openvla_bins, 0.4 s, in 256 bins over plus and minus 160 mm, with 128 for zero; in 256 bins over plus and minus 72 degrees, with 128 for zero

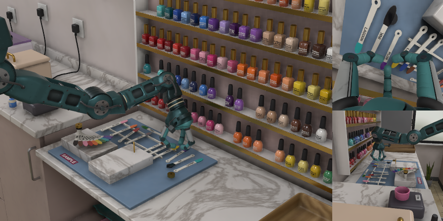R 46 133 1751, 1 90 43, -67 -31 67, 21, tips 0 -19 136, 16 9 136, -16 9 137. Base. Camera 1709, -1 -91 -43

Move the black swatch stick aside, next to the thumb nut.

140 119 107 118 119 122 94 128 115 132 141 136 134 115 136 134 128 128 128
